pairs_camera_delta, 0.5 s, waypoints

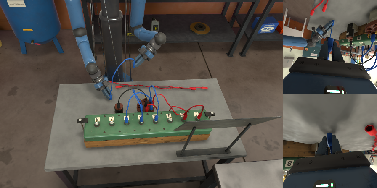R -224 11 1501, 45 81 37, 53 -58 62, 18. L -38 -198 1407, -70 67 24, 50 70 -51, 18. Base. Camera 2038, 5 -61 -79

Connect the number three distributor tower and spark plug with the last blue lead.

R: position x=+1 y=-14 z=-19 grip=-18 | L: position x=+0 y=+0 z=+0 rotation rx=-0.1 ry=+0.0 rz=+0.0 grip=-18
